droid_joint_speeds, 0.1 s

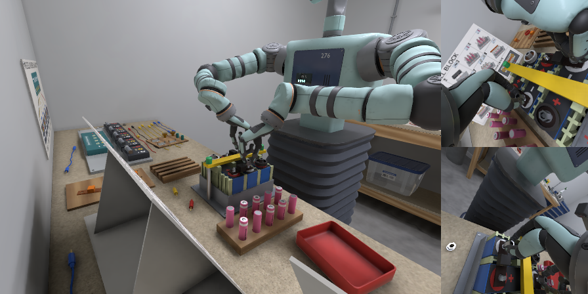R joints 70 35 -72 89 144 -101 -61, 363 -51 129, 0 0 -100, -91 42 0, 1, tips 12 30 104, 13 50 105, 5 38 53. L joints 62 45 -73 121 59 -89 99, 417 54 129, 0 0 -100, -94 34 0, 1, tips 13 -30 104, 13 -50 105, 5 -38 53. Torso joints 352. Base. Camera 822 482 378, -54 -77 -34, -82 57 2

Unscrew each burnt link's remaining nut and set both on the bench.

[0.05, 0.04, 0.00, 0.03, 0.08, -0.02, 0.08, 0.99, 0.000, 0.000, 0.000, 0.000, 0.000, 0.000, 0.000, 0.000, 0.000, 0.05, 0.02, 0.03, 0.06, 0.09, -0.08, 0.05, 1.00, 0.000, 0.000, 0.000, 0.000, 0.000, 0.000, 0.000, 0.000, 0.000, 0.000, 0.000, 0.000, 0.00]
